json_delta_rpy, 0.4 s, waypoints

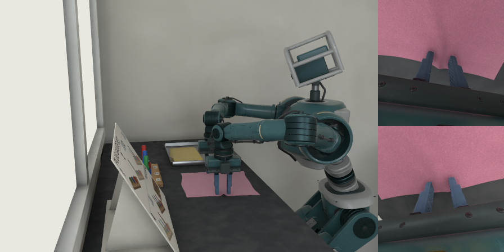R 428 29 864, 0 5 -100, 99 13 0, 30. L 401 255 864, 1 -3 -100, -99 -13 0, 29. Base. Camera 475 1543 1357, 3 -98 -20, -100 -3 -1

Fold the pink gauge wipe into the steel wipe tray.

{"right": {"position": {"x": 1.5, "y": -0.1, "z": -3.0}, "grip": 0.10}, "left": {"position": {"x": 0.3, "y": 0.7, "z": -4.0}, "rotation": {"roll": -0.1, "pitch": 0.3, "yaw": 0.0}, "grip": 0.09}, "base": {"forward": 0.3, "left": 0.2, "turn_left": 0.0}}
